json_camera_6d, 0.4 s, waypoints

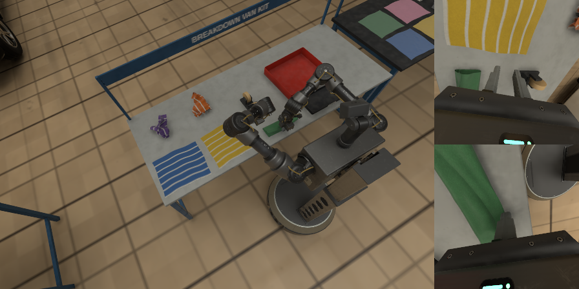R 458 -104 1568, 9 44 89, 45 78 -43, 0. L 227 -162 1474, -10 13 99, -49 -87 6, 28. Base. Camera 1407, -9 -45 -89
{"right": {"position": [0.458, -0.104, 1.568], "rotation": [0.889, -0.441, 0.126, 0.449, 0.781, -0.434], "gripper": 0.000}, "left": {"position": [0.227, -0.162, 1.474], "rotation": [-0.867, 0.475, -0.153, -0.488, -0.870, 0.065], "gripper": 0.028}, "base": [0.000, 0.000, 0.000]}

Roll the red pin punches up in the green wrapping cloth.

{"right": {"position": [0.462, -0.097, 1.564], "rotation": [0.889, -0.441, 0.125, 0.449, 0.780, -0.435], "gripper": 0.000}, "left": {"position": [0.227, -0.162, 1.474], "rotation": [-0.867, 0.475, -0.153, -0.488, -0.870, 0.065], "gripper": 0.028}, "base": [0.000, 0.000, 0.000]}
